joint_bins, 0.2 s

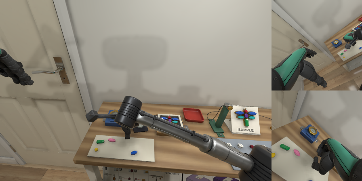R joints 72 14 -70 101 28 -94 67, 516 67 33, 0 -1 -100, 100 10 0, 8, tips 18 31 107, 18 63 108, 6 44 74, -10 40 66, -22 39 59. L joints 106 89 -49 131 95 -97 42, 380 300 297, 0 0 -100, -100 0 0, 96, tips 15 12 123, 21 -106 124, 4 -106 125, -13 -107 122, -28 -104 102. Torso joints 187. Base. Camera 182 7 434, 85 7 -52, 7 -100 -1

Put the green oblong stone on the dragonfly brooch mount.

129 105 120 115 122 125 134 21 128 128 128 128 128 128 128 128 128 128 128 128 128 128 128 128 128 128 128 128 128 128 255 128 128 128 128 128 128 128 128 128 128 128 128 128 128 128 128 128 128 128
